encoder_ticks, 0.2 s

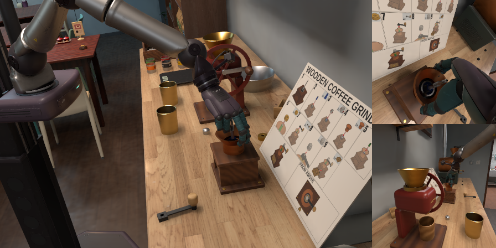R joints 25 55 19 71 121 -36 -106, 708 -199 1051, 1 5 -100, 68 -73 -3, 78, tips 14 0 125, 25 96 126, 6 90 126, -10 40 58, -21 38 54. Torso joints 832. Base. Camera 771 -1069 1555, -18 87 -47, 98 14 -12
2329,2671,2267,2852,3425,1636,838,78,14,0,125,25,96,126,6,90,126,-10,40,58,-21,38,54,832,0,0,2048

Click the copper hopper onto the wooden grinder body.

2329,2670,2266,2854,3423,1638,840,64,14,13,125,24,89,127,6,83,125,-10,40,57,-20,38,54,833,0,0,2048
